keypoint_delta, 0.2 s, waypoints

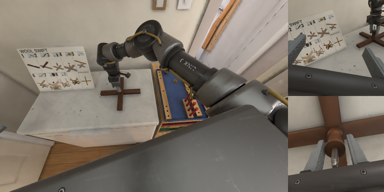R -177 565 438, 1 100 0, 13 0 -99, 41. L -570 343 117, 35 8 93, 84 41 -35, 110. Base. Head -19 57. Camera 1486, 0 84 55, 100 0 0

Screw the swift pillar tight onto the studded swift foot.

R500498501470500488529500512 L499499501501500499501500499
